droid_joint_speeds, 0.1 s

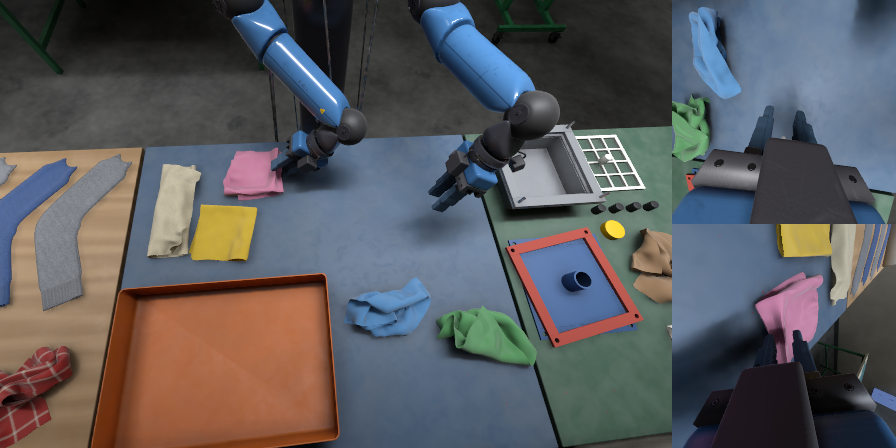R joints -52 6 62 -29 -105 52, 308 -95 42, 3 -72 -69, 2 -69 72, 26. L joints 21 -3 101 23 -94 -111, 437 262 141, 19 -34 -92, -98 1 -21, 30. Torso joints 840. Base. Camera 738 10 704, -39 5 -92, 0 100 6

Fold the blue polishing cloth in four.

[0.03, -0.08, 0.31, 0.07, -0.05, -0.12, 0.73, 0.00, 0.00, 0.00, 0.00, 0.00, 0.00, 0.68, 0.000, 0.000, 0.000, 0.00]
